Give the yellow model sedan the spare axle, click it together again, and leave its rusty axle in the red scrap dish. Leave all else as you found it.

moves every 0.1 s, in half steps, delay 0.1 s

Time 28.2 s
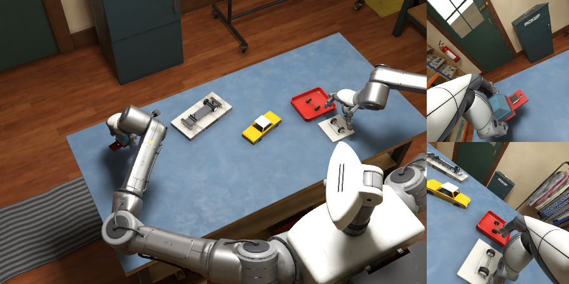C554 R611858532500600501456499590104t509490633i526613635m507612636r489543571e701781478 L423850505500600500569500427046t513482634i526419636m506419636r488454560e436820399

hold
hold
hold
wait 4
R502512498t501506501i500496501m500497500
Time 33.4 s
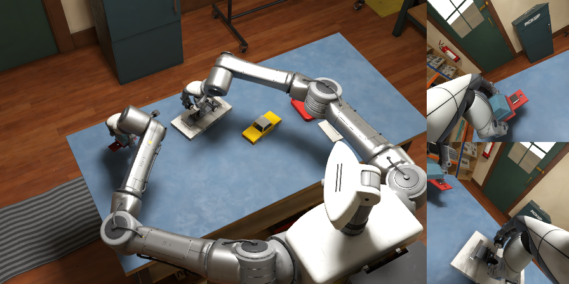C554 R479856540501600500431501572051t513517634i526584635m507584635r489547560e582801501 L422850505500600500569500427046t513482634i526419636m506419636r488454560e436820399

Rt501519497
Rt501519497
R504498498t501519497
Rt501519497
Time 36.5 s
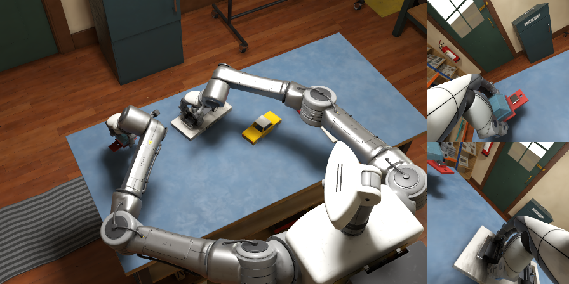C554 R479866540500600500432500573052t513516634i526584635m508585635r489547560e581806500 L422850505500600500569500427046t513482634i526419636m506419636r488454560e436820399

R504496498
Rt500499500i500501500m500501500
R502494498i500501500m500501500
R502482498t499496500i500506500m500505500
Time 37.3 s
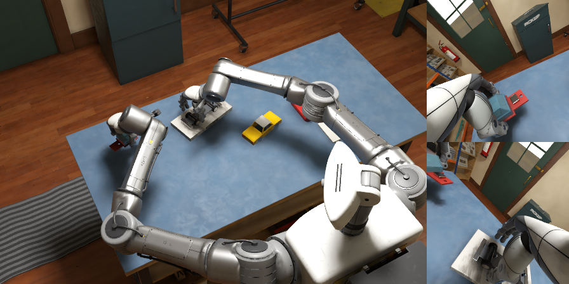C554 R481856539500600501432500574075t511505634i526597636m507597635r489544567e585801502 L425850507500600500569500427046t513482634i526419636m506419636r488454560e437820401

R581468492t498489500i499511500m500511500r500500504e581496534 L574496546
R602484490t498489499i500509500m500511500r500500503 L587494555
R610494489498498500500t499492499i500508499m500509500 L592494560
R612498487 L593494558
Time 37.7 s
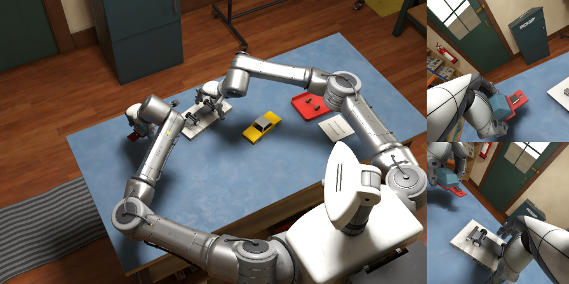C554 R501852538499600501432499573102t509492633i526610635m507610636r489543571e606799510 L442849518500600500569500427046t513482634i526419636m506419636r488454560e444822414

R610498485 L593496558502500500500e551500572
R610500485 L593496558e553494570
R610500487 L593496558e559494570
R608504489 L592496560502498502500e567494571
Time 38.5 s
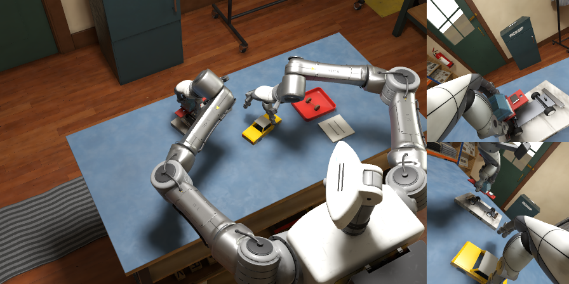C554 R542855533499600501431499572104t509490633i525612635m507613636r489543571e647799511 L482850544500600501569501428046t513482634i526419636m506419636r488454560e471819442

R508512497 L536534524
L515528508
L504514498
hold
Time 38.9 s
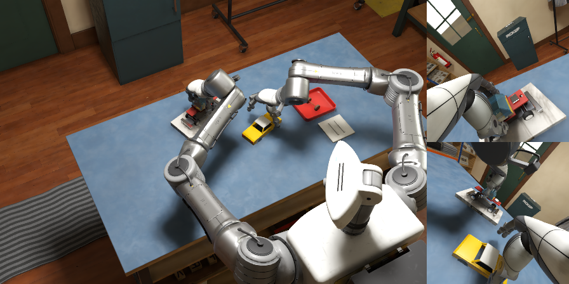C554 R543857533500600500431500572104t509490633i525612635m507613636r489543571e648799510 L487856548500600501569501428046t513482634i526419636m506419636r488454560e476821445

hold
hold
hold
hold
hold
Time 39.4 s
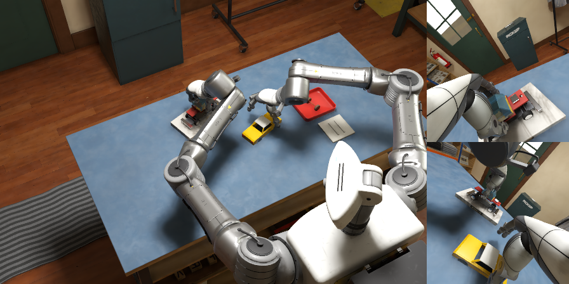C554 R544857533500600500431500572104t509490633i525612635m507613636r489543571e648799510 L487856548500600501569501428046t513482634i526419636m506419636r488454560e476822445

hold
R496498496 L496498496
L495498493
hold
hold
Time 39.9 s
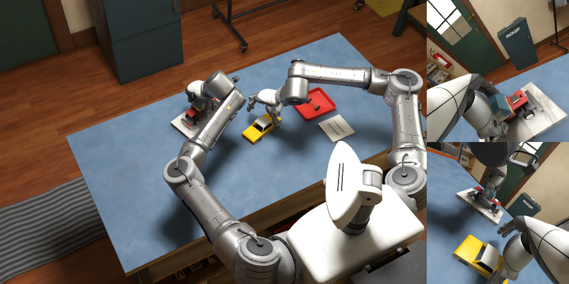C554 R543857533500600500431500572104t509490633i525612635m507613636r489543571e648800510 L487856548500600501569501428046t513482634i526419636m506419636r488454560e475822444

hold
R498514496t501505501i500494501m500497500 L500508498500502500500
R498530496t501508501i500491501m500493500 L500518500
R498542498t502511501i500489501m500490500 L500520500
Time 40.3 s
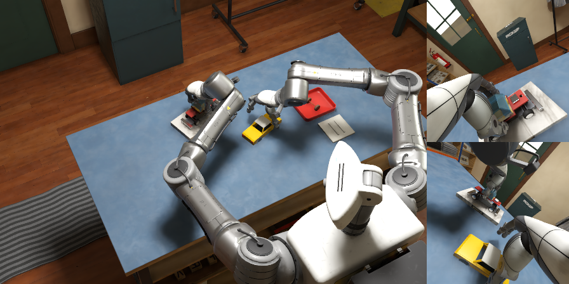C554 R543860532500600500431500572098t509494634i525606636m507610636r489543571e648801510 L487858548500600501569501427046t513482634i526419636m506419636r488454560e476823444

R498546498t502511500i500489500m500489500 L500514498
R498540496t502509500i500490500m500489500 L500512496
R500528496t501509500i500490500m500489500 L500510496
R500518498t502509500i500490500m500489500 L500504496
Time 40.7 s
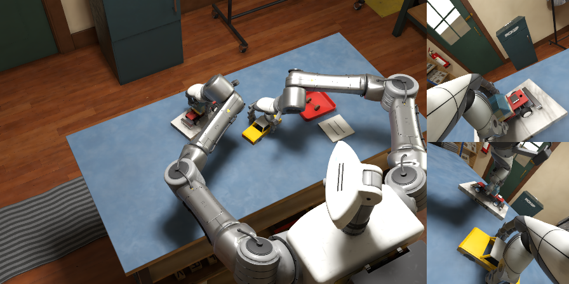C554 R543869532500600500431500572072t511507634i525593636m507596636r489543571e647806510 L487862548500600501569501427046t513482634i526419636m506420636r488454560e476825444

R500510498t502510500i500490500m500489500
Rt502509500i500490500m500489500
Rt500498500i500489500m500489500 Li499506499
Rt500499500i500499500m500499500
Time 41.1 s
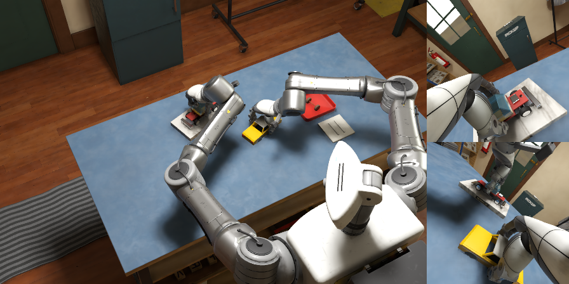C554 R543871533500600500431500572056t512512634i526584636m507584636r489543571e647807510 L487862548500600501569501427046t513482634i526419636m506420636r488454560e476825444

Rt500506499i500499499m500499499r500500499
Rt501516499i500499499m500499499r500500497 L500498498
Rt501518498i499496499m500494498 L500504498
R498498498t501514499i499494499r500500497 L500510496
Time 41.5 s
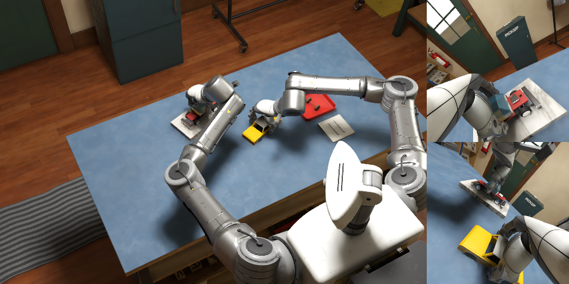C554 R543871533500600500431500572055t513514634i526585636m507585635r489543568e647807510 L487863548500600501569501427046t513482634i525419635m506420636r488454560e476825444

Rt501515499i499491499m500490498r500500497 L498508496
Rt501515498r500500497
Rt501515498r500500497
Rt501516498r500501497
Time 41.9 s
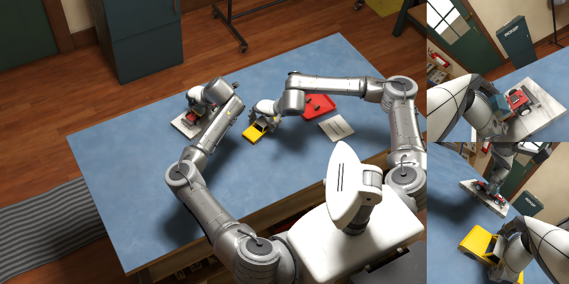C554 R543871533500600500431500572054t513514634i526584635m507584635r489543565e647807510 L487864548500600501569501427046t513482634i525419635m506420636r488454560e476826444

Rt502520497i499490498m500489497r500501497 Lt502489499i499505499m500506498
R500498496t503534493i499483497m499483495 Lt501496500i500502500m500502500
Rt505545487i498478495m499478493r500501498 L500498498t500501500i500499500m500499500
Rt505545487i498478495 L500496498
Rt505546487i498477495m499477493r500501499 Li500499500m500499500
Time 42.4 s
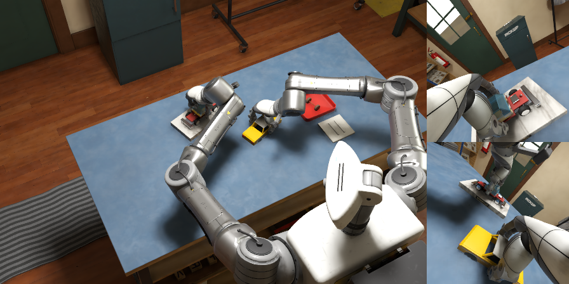C554 R543871532500600500431500572052t513515634i526583635m507584635r489545561e647807510 L487864548500600501569501427050t513484634i525418636m506418636r488454560e476825444

Rt505545487r500501499 L500496496t500501500i500499500m500499500
R498494498t505545486 L500490496t500503500i500497500m500497500
R498476498t505545486r500501499 L498472496t499506500i500493500m500492500r500501503
R498452498t505546486 L498452496t499508500i500491500m500490500r501502506
R494426497t505545486 L493434491t499509500i500489500m500489500r501503507
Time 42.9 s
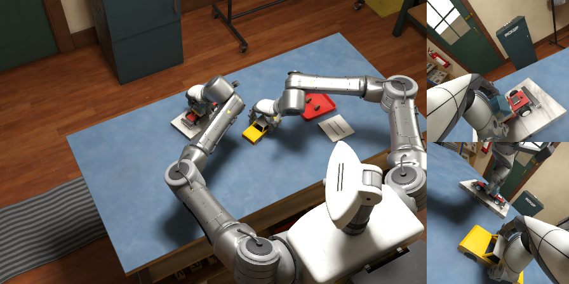C554 R543868533500600500431500572052t513515634i526583635m507584635r489546560e647804510 L487860548500600501569501427058t512488634i525413636m507413636r489454562e476823444

R486408501t505545486m499476492 L482428484t498510499i500489500m500490499r501502507e482462500
R463410506t505545486 L457440469t498510499i500489500m500489499r500501505e461470484
R442426512t505545486 L430462453t498511500i500489500m500489500e445488466
R418452518t505545486 L414484441t498511500i500492500m500489500r500500502e435504449
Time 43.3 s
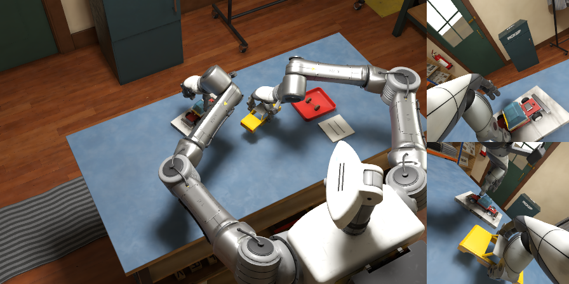C554 R538850534500600500431500572052t513515634i526583635m507583635r489547560e640796512 L481847543499600502569502427084t510500634i525399636m507399635r489457570e467818440

R403474522t505545486 L406496436t499509499i500490499m500490500e434508441
R397488524t505545486 L406500436
R397492526t505545486 L408498436
R399496526502502502500t505545486 L408500434498500500500
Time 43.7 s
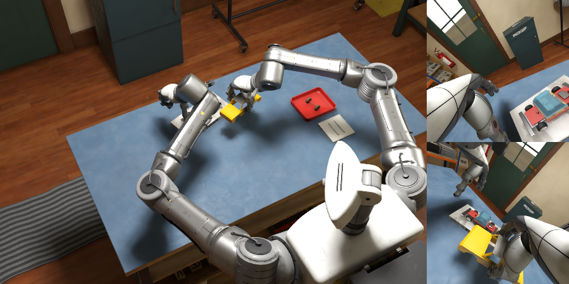C554 R517845540501600499431501572052t513515634i526583635m507583635r489547560e618795512 L460846531500600502569502427104t509510633i526388635m507388636r490457571e452820426

R399498526t505545486 L408500434
R403500524t505545486 L410498437e454494437
R411508521t505545486 L410500437498500500500
R436516516t505545486 L414498439
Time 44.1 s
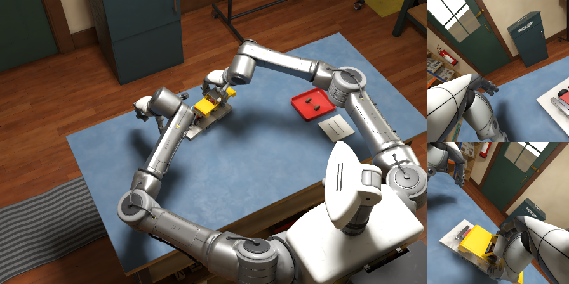C554 R495845546501600499431501573052t513515634i526583635m507583635r489547560e595796507 L440846517500600501568501427104t509510633i525387635m507388635r490457571e441820410

R463522510t505545486 L421498444
R487514507t505545486 L440496456
Rt505545486 L459496470
Rt505545486 L480498484
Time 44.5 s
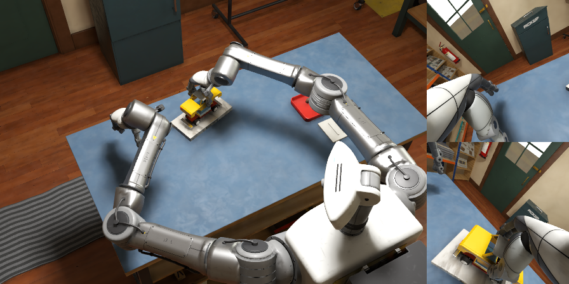C554 R487849548500600500432501573052t513515634i526583635m507583635r489547560e589798504 L424846506500600501568500427104t509510633i525387635m507388635r490457571e436819400

Rt505545486 L495498493
R502498498t505545486
Rt505545486
Rt505545486
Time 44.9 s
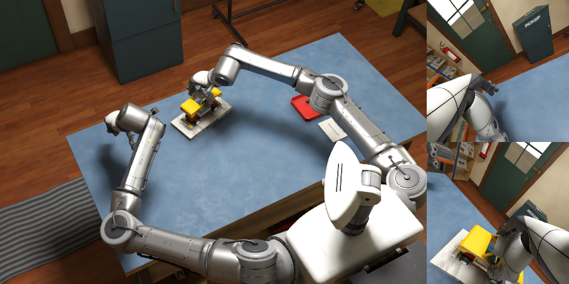C554 R487849548500600500432500573052t513515634i526583635m507583635r489547560e589798504 L422846505500600500568500427104t509510633i525387635m507388635r490457571e436819399

Rt505545486
Rt505545486m499477492
R506496499t505545486 L508496501
R508496499t505545486
R506496499t505545486
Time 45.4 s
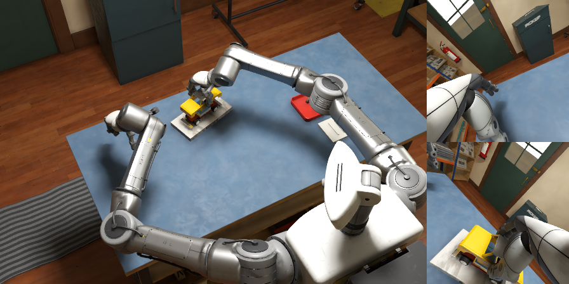C554 R487849548500600500432500573052t513515634i526583635m507584635r489547560e589798505 L422846505500600500568500427104t509510633i525387635m507388635r490457571e436819400

Rt505545486i497476494
Rt505545486
R502500498t505545486
R502518498t505545486
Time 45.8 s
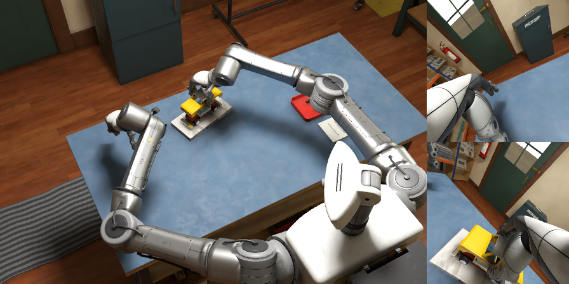C554 R487850548500600500432500573052t513515634i526583635m507583635r489547560e589798505 L422846505500600500568500427104t509510633i525387635m507388635r490457571e436819400

R502536496500502500500t505545486
R502540496t505545486
R502536498t505545486
R504526500t505545486
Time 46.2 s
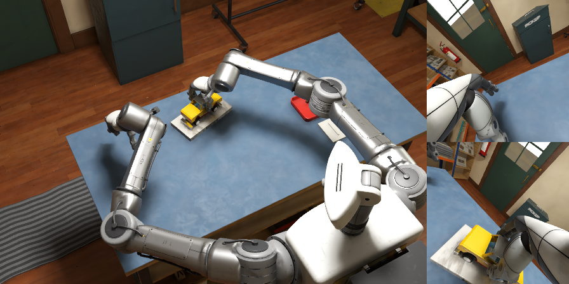C554 R487858548500600500432500574052t513515634i526583635m507583635r489547560e588802504 L422846505500600500568500427104t509510633i525387635m507388635r490457571e436819400

R504518498t505545486
R504514496t505545486
R502512496t505545486
R502506498t505545486i498476495
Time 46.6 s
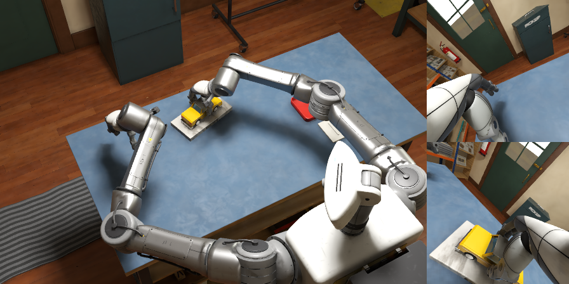C554 R487862548500600500432500574052t513515634i526583635m507583635r489547560e588804504 L422846505500600500568500427104t509510633i525387635m507388635r490457571e436819400

Rt505545486
Rt505545486
Rt505545486
Rt505545486
R504506498t505545486
R504514498t505545486
